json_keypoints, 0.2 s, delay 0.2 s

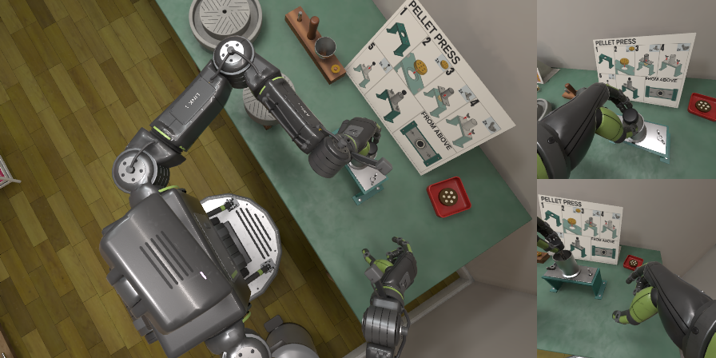R 426 -204 233, 8 49 -87, 99 -16 0, 41, tips 15 8 125, 15 85 125, 6 43 74, -10 40 66, -22 39 60. L 531 16 244, 25 -34 -91, -80 -59 0, 31, tips 17 -23 124, 24 -69 126, 7 -68 125, -10 -43 56, -21 -42 51. Base. Camera 212 -32 1106, 7 12 -99, 86 -52 0
{"right": {"points": [416.2, -262.2, 337.4, 395.5, -198.6, 233.1, 456.0, -208.4, 233.2], "thumb": [15.4, 8.2, 124.9], "index": [15.2, 85.4, 125.1], "middle": [6.1, 43.5, 74.3], "ring": [-9.8, 40.1, 65.9], "little": [-21.6, 39.2, 59.7]}, "left": {"points": [500.4, 56.4, 352.6, 510.2, 1.1, 243.6, 551.1, 31.2, 243.8], "thumb": [16.6, -22.9, 124.3], "index": [24.3, -69.1, 125.6], "middle": [6.6, -68.1, 124.9], "ring": [-9.9, -42.7, 55.8], "little": [-21.4, -41.5, 51.0]}, "base": [0.0, 0.0, 0.000]}

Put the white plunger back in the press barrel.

{"right": {"points": [416.4, -262.1, 337.3, 395.7, -198.6, 233.0, 456.1, -208.3, 233.1], "index": [15.1, 85.5, 125.1], "middle": [6.1, 43.5, 73.8], "ring": [-9.8, 40.1, 65.8], "little": [-21.4, 39.2, 59.7]}, "left": {"points": [500.6, 56.8, 352.4, 499.7, -6.6, 243.4, 561.9, 39.3, 243.6], "thumb": [15.7, -11.1, 124.4], "index": [23.4, -82.8, 125.8], "middle": [6.4, -83.6, 124.9], "ring": [-9.8, -41.2, 62.4], "little": [-21.6, -39.2, 57.2]}, "base": [-0.2, 0.0, 0.000]}
